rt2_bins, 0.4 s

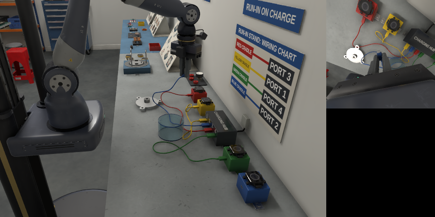R 508 73 1030, -1 1 -100, 71 -70 -1, 12. Base. Camera 305 -851 1379, 11 87 -47, 99 -13 0

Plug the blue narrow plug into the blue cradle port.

0 135 52 124 128 127 97 255 128 128 128
